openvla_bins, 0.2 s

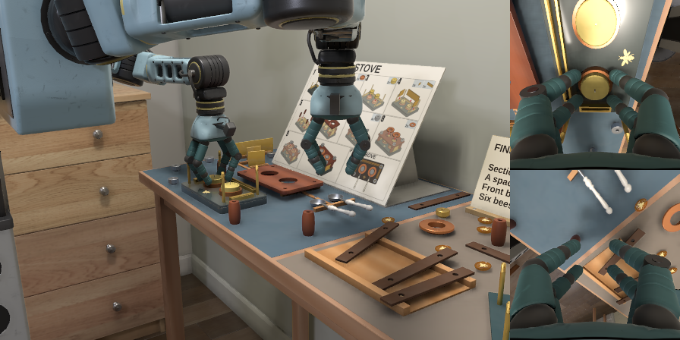R 136 -11 891, 3 96 27, 98 3 -20, 33, tips 19 -25 131, 19 25 131, -19 24 131, -19 -24 131. L -88 10 1150, 3 96 28, -85 17 -50, 32, tips 19 24 131, 19 -24 131, -19 -24 131, -19 24 131. Base. Camera 1179, -3 -96 -27

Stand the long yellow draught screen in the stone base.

128 128 128 128 128 128 76 128 128 128 128 128 128 128 128 128 128 128 128 128 104 126 128 123 127 73 128 128 128 128 128 128 128 128 128 128 128 128 128 128 128
